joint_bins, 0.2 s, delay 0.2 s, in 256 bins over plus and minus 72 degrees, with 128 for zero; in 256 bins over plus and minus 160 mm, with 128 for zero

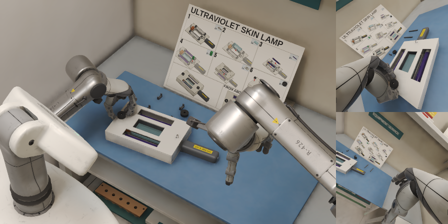R joints 73 64 -39 130 -109 102 -107, 488 -169 368, 0 0 -100, 100 0 0, 104, tips 9 -10 133, 25 112 135, 7 113 135, -11 113 131. L joints 22 32 -7 101 39 -78 -3, 662 346 74, 0 0 -100, -92 38 0, 33, tips 15 -26 134, 26 -75 136, 7 -75 135, -11 -43 71. Torso joints 815. Base. Camera -280 -513 1315, 58 42 -70, 60 -80 2

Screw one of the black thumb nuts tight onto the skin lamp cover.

128 128 128 128 128 128 128 255 128 128 128 128 128 128 128 128 128 128 128 128 128 128 128 128 129 128 127 16 129 123 129 128 129 128 128 129 128 128 128 128 128 128 128 128
